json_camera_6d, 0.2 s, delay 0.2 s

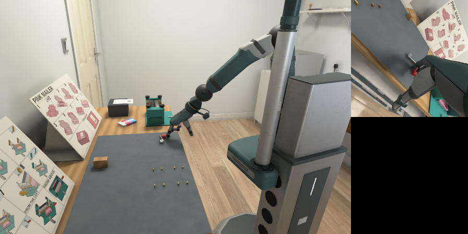R 17 86 1070, 2 82 57, -99 9 -10, 72, tips 15 -13 123, 15 106 124, 6 44 74. Base. Camera 527, 1 -92 -39
{"arm": {"position": [0.017, 0.086, 1.070], "rotation": [0.134, 0.563, -0.816, -0.991, 0.094, -0.097], "gripper": 0.072, "thumb": [0.015, -0.013, 0.123], "index": [0.015, 0.106, 0.124], "middle": [0.006, 0.044, 0.074]}, "base": [0.000, 0.000, 0.000]}

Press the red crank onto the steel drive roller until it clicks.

{"arm": {"position": [-0.007, 0.078, 1.088], "rotation": [0.106, 0.563, -0.820, -0.994, 0.085, -0.071], "gripper": 0.072, "thumb": [0.015, -0.013, 0.123], "index": [0.016, 0.105, 0.123], "middle": [0.006, 0.043, 0.075]}, "base": [0.000, 0.000, 0.000]}
